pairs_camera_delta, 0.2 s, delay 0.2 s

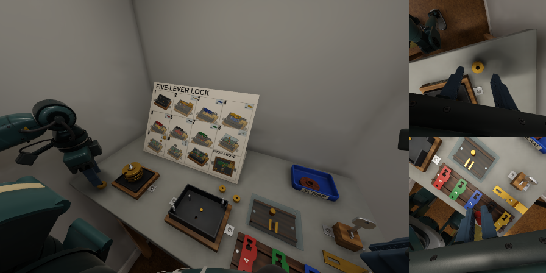R 226 155 174, -7 70 71, 92 -23 32, 12. L -343 123 430, 0 83 56, -59 -45 67, 48. Base. Head 24 34. Camera 400, 0 -82 -57

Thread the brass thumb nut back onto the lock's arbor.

R: position x=+0 y=+0 z=+0 grip=-12 | L: position x=+0 y=+5 z=+3 rotation rx=+0.1 ry=-2.8 rz=-1.8 | base forward=+0 left=+0 turn_left=+0.0
